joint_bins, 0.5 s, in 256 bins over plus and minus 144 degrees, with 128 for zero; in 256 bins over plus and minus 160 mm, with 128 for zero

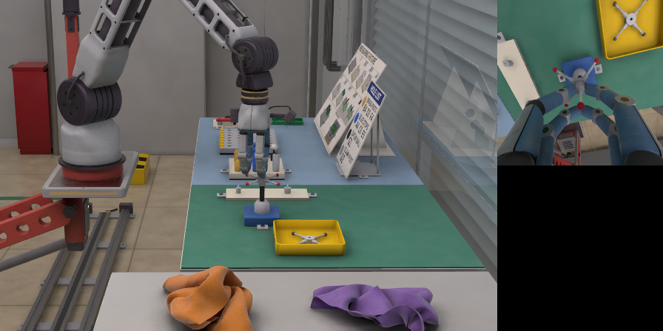R joints 41 26 100 0 54 61, 702 -365 1001, 0 -1 -100, -21 -98 1, 9, tips 18 -12 147, 18 13 146, -18 7 144, -18 -4 143. Torso joints 399. Camera 639 -2116 1534, 3 96 -29, 100 -3 1

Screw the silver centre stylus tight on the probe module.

126 128 127 128 128 187 0 128 128 128 128 128 128 128 128 128 128 128 128 128
